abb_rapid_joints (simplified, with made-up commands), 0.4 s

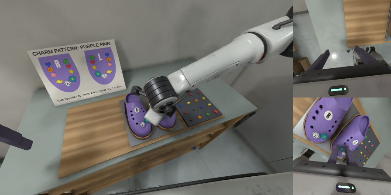R joints 106 21 -113 124 -104 84 59, 399 -115 918, 34 -21 -92, 64 -66 39, 27. L joints 107 94 -86 135 -75 106 -124, 271 368 1022, 0 0 -100, 22 -98 0, 110. Torso joints 369. Base. Head -7 49. Camera 147 -10 1335, 65 -8 -76, -12 -99 0
T_ROB_R: MoveAbsJ [106.3,21.4,-113.2,124.5,-104.3,84.0,58.5], v10, fine, tool0;
T_ROB_R: g_MoveTo 27.1;
T_ROB_L: MoveAbsJ [106.9,93.8,-85.5,135.2,-75.3,105.7,-123.8], v10, fine, tool0;
T_ROB_L: g_MoveTo 109.8;
Set_torso [369.0];
Set_base [0.0,0.0,0.0];
Set_head [-7.0,49.2];

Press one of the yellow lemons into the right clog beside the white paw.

T_ROB_R: MoveAbsJ [107.4,21.5,-111.8,124.7,-102.0,84.8,56.8], v20, fine, tool0;
Set_base [-0.1,0.0,0.0];
